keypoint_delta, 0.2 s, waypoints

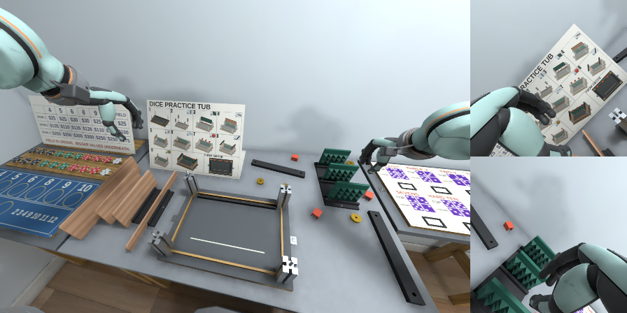R 362 324 308, 0 100 0, 19 0 98, 22, tips 13 22 105, 20 57 106, 5 57 105. L -257 194 318, 0 100 0, -20 0 -98, 39, tips 13 -13 104, 20 -65 105, 5 -65 105. Base. Camera 517, -2 67 74, 100 3 0

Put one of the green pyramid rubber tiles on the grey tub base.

R501535506497500494499500502t500500500i500501500m500499500 L499501501499500495502501504t500500500i500499500m500500500 B501500500
